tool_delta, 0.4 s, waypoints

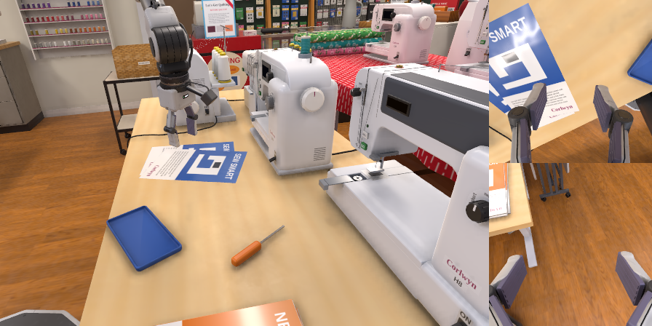R -428 257 -83, 80 60 -5, -5 -2 -100, 96. L -164 293 729, -2 99 14, -55 10 -83, 55. Camera 462, -2 46 89, 100 4 0

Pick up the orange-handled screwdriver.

R499502501500500500500 L574637511484497471501
